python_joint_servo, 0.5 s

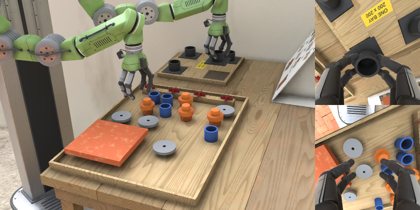R joints -42 20 52 43 117 151 64, 467 159 924, 1 -1 -100, -8 100 -1, 61, tips 19 -38 147, 18 38 147, -18 38 147, -18 -38 147. L joints 52 32 51 21 131 132 -19, 423 653 919, 0 -1 -100, 14 99 -1, 37, tips 19 26 146, 18 -27 146, -18 -27 146, -18 26 146. Torso joints 673. Base. Camera 1483 -601 1515, -68 57 -46, 66 75 -5
right.servo_j([-0.733, 0.344, 0.910, 0.743, 2.040, 2.642, 1.125])
right.gripper.move(0.061)
right.move_thumb(0.019, -0.038, 0.147)
right.move_index(0.018, 0.038, 0.147)
right.move_middle(-0.018, 0.038, 0.147)
right.move_ring(-0.018, -0.038, 0.147)
left.servo_j([0.915, 0.561, 0.895, 0.371, 2.294, 2.308, -0.327])
left.gripper.move(0.037)
left.move_thumb(0.019, 0.026, 0.146)
left.move_index(0.018, -0.027, 0.146)
left.move_middle(-0.018, -0.027, 0.146)
left.move_ring(-0.018, 0.026, 0.146)
torso.move(0.673)
base.move(0.000, 0.000, 0.000)

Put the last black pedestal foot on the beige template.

right.servo_j([-0.740, 0.353, 0.900, 0.741, 2.041, 2.639, 1.135])
right.move_index(0.018, 0.039, 0.147)
left.servo_j([0.920, 0.570, 0.879, 0.373, 2.300, 2.295, -0.322])
left.gripper.move(0.022)
left.move_thumb(0.018, 0.005, 0.138)
left.move_index(0.020, 0.005, 0.133)
left.move_middle(-0.016, 0.004, 0.134)
left.move_ring(-0.016, -0.005, 0.134)
base.move(0.001, -0.002, -0.001)
